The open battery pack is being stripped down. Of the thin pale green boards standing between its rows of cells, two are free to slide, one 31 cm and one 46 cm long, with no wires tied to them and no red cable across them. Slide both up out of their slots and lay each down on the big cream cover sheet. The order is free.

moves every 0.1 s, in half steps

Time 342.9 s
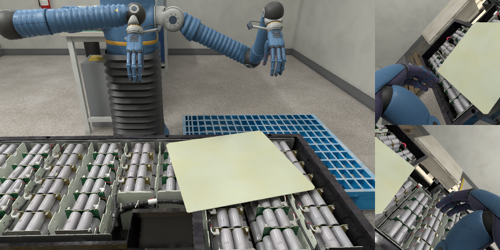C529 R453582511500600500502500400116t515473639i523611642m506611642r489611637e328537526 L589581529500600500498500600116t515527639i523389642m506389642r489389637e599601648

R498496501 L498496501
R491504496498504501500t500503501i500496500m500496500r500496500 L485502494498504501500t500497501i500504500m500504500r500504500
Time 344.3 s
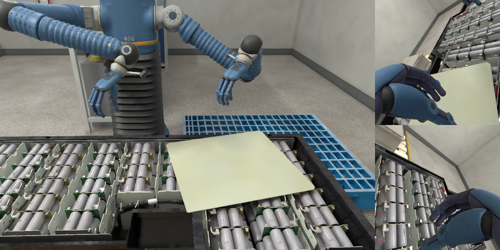C529 R424611478488599494434487426055t515500643i523570642m506571642r490571637e329529527 L538606497489599496565510576055t515499643i523430642m506430642r490429637e587613620

R449548446494538506500t500508501i500489500m500489500r500489500e537496493 L410540445494536506500t499492501i500511500m500511500r500511500
R449546446494536506500t500510501i500495500m500495500r500495500e532516492 L410540445494536506500t500490501i500505500m500505500r500505500
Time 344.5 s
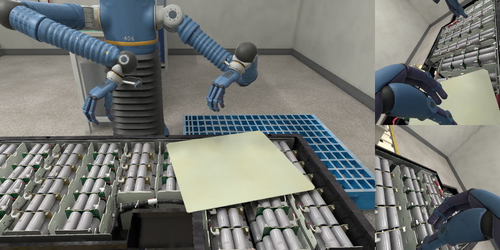C529 R418616472485599494424484437043t515506644i523563642m506564642r490564638e332527527 L529611490486599496574513566042t515494644i523437642m506437642r490436638e581617612

R449548446494536506500t500511501i500496500m500496500r500497500 L410540445494536506500t500490501i500503500m500503500r500503500
R448548444493538504500t500511501 L410538445494536506500t500489501
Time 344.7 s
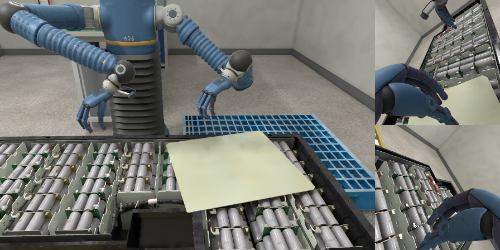C529 R413622466482598494417482448034t515513644i523562642m506562642r490563637e334530526 L519615484484599496582516555035t515487644i523438642m506438642r490437637e575620604

R448548444493538504500t500511500e534532491 L411538446496536505500t500489500
R451550445492538507500t500506501i500496499m500498499e548518492 L411540446496536505500t500494501i500505499m500503499
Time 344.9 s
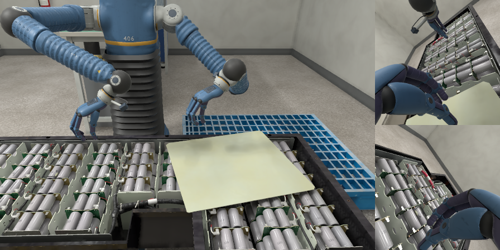C529 R407627460480598495411479460026t515520645i523561642m506561642r490563637e336534525 L510620478482598497588518544027t515480644i523438642m506438642r490437637e568623596

R452548447492536507500t500499500i500500499m500500499e547534490 L411540446494536506500t500501500i500501500m500501500
R456554454494532506500t500501500i500501500m500501500e536556491 L411540446494536506500t500499500
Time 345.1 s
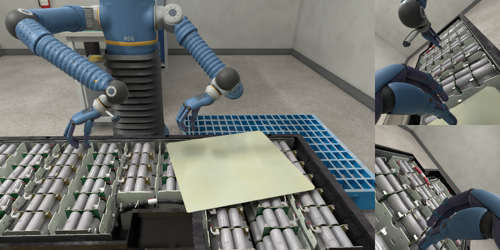C529 R403633454477597495407476473026t515519645i523560641m506561641r490563637e340536524 L500625473479598498593520531026t515481645i523440642m506440642r490437637e561624588

R463564461495526503500t500506500i500499500m500499500e535566492 L408540446495536503500t500493500i500501499m500501500
R473564472497520502500t500515500i499493498m500496499e534564495 L410540445495536503500t500485500i499506498m500503499
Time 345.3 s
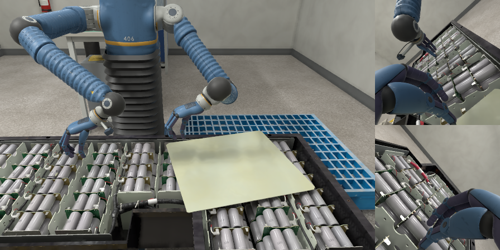C529 R399640450475597496405475482021t515524645i523559642m506560642r490563637e343543523 L491629466478598499596522518020t515476645i523441641m506440642r490437637e553625580

R482560485497512502500t500500499i500501500m500500501e530558497 L413540445494536506500t500500499i500499500m500499500
R490556494498506501500t500495499m500502501e526552497 L425548455496530505500
